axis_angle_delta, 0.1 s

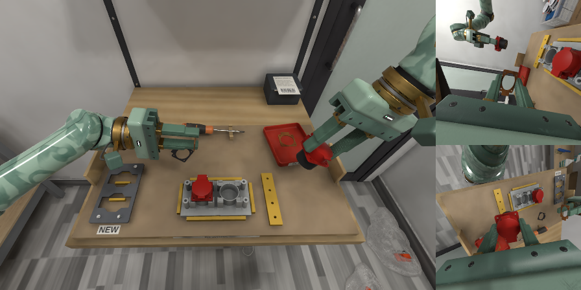R 380 -190 217, -1 43 -90, -1 90 43, 44. L 435 53 183, 1 -99 -13, 0 13 -99, 29. Base. Head 0 50. Camera 150 1 501, 64 0 -77, 0 -100 0

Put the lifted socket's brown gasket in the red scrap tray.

right position: -1.0 -4.9 1.2; rotation: -1.00 0.00 0.00 17.0; gripper: 3.4
left position: 1.8 -4.8 -0.3; rotation: 1.00 0.00 0.00 11.0; gripper: 2.8
base: 0.0 0.0 0.0
